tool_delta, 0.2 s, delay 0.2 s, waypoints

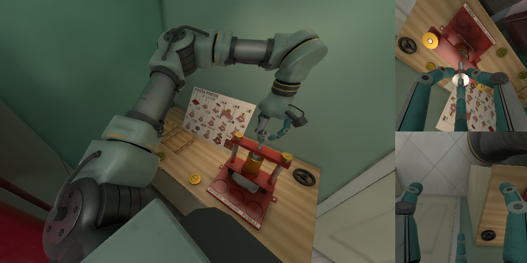R 466 405 -14, 0 100 0, -42 0 91, 142, tips 0 -82 147, 71 41 147, -71 41 147. L 225 293 335, 0 100 -1, -82 -1 -58, 23, tips 0 19 146, 17 -10 146, -17 -10 146. Base. Head 44 39. Camera 595, 0 64 77, 100 0 0

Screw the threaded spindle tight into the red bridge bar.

R500500500500500499500 L500501500500500462505t500503500i503499500m497498500 B500500500
